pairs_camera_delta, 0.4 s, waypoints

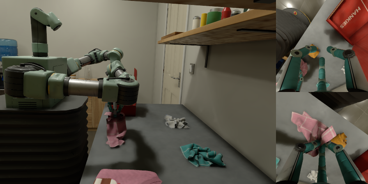R -123 116 1010, -4 98 20, -8 -20 98, 0, tips 0 -13 147, 5 2 147, -5 3 147. L -147 3 1218, -4 98 20, 26 -18 95, 33, tips 0 24 147, 21 -12 147, -21 -12 146. Base. Camera 443, 4 -98 -20

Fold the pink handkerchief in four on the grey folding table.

R: position x=-4 y=+22 z=+38 rotation rx=-0.2 ry=+0.0 rz=+0.1 grip=+12 thumb thumb_x=+0 thumb_y=+17 thumb_z=-9 index index_x=-23 index_y=-12 index_z=-17 middle middle_x=+21 middle_y=-13 middle_z=-17 | L: position x=+0 y=+0 z=+0 grip=+1 thumb thumb_x=+0 thumb_y=+0 thumb_z=+0 index index_x=+0 index_y=+0 index_z=+0 middle middle_x=+1 middle_y=+1 middle_z=+0 | base forward=+0 left=+0 turn_left=+0.0
